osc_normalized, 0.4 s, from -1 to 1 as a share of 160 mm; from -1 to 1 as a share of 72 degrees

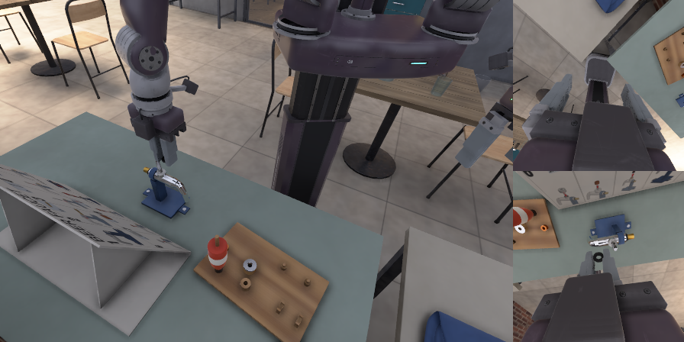R 238 -501 190, 0 0 -100, -57 -82 0, 19. L 406 83 309, 0 0 -100, 0 -100 0, 94. Base. Camera 689 -393 583, -70 15 -70, 14 99 7

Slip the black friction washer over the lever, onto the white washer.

[-0.048, -0.058, -0.019, 0.000, 0.000, 0.000, 1.00, 0.000, 0.000, 0.000, 0.000, 0.000, 0.000, -1.00, 0.000, 0.000, 0.000]
